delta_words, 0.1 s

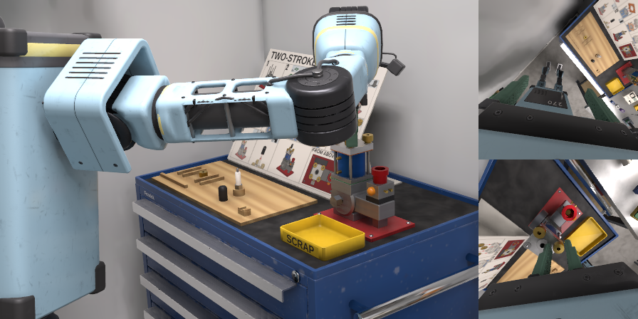R 187 384 1360, 0 100 0, 0 0 -100, 26. L -305 80 1588, 0 100 0, 93 0 -38, 110. Base. Camera 558, -2 29 96, 100 6 0

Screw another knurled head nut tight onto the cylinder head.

R right 0 ccw 27 B500500500
